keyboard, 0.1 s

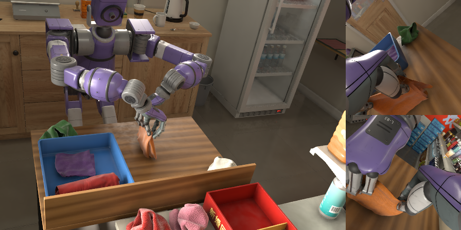R 45 798 1160, -1 100 0, 92 1 38, 0, tips 14 35 125, 19 50 125, 5 49 125, -13 47 121. L 8 819 1253, 2 99 -10, 92 2 38, 0, tips 16 -41 123, 21 -57 125, 4 -56 125, -13 -51 122. Base. Camera 927, 8 52 85, 99 -16 0

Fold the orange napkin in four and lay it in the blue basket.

R> d2 r10 s5 L> d2 r10 s5
